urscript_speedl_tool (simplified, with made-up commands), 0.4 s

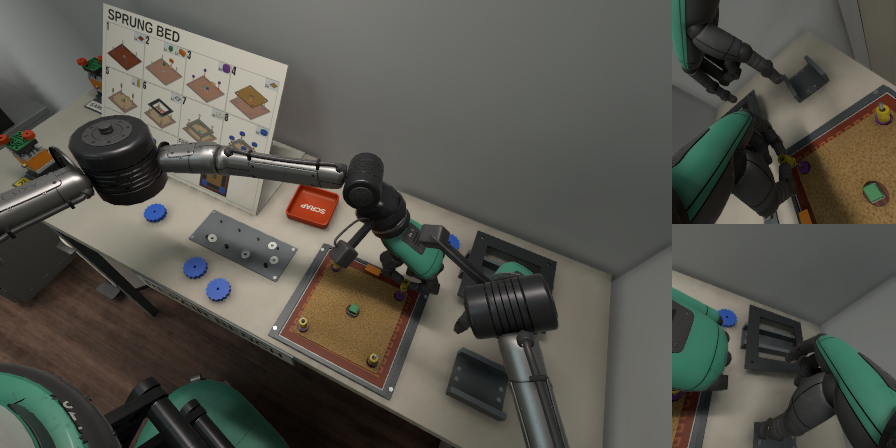R 241 498 194, -1 100 0, 79 0 62, 59, tips 15 -3 124, 15 97 125, 6 43 74, -10 40 66, -21 39 60. L 142 551 251, 2 100 0, -89 2 45, 1, tips 17 -34 106, 19 -57 108, 7 -44 67, -10 -41 59, -21 -40 54. Base. Camera 603, 3 83 56, 100 -4 0

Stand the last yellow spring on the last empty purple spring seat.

right: speedl(in_tool([0.000, 0.000, 0.000, 0.00, 0.00, 0.00]), a=5)
right: rq_move(99)
right: set_thumb([0.000, 0.000, 0.000])
right: set_index([0.000, 0.000, 0.000])
right: set_middle([0.000, 0.000, 0.000])
right: set_ring([0.000, 0.000, 0.000])
right: set_little([0.000, 0.000, 0.000])
left: speedl(in_tool([-0.001, 0.000, 0.029, 0.00, 0.00, 0.00]), a=5)
left: rq_move(255)
left: set_thumb([0.000, 0.000, 0.000])
left: set_index([0.000, 0.000, 0.000])
left: set_middle([0.000, 0.000, 0.000])
left: set_ring([0.000, 0.000, 0.000])
left: set_little([0.000, 0.000, 0.000])
set_base([0.000, 0.000, 0.000])
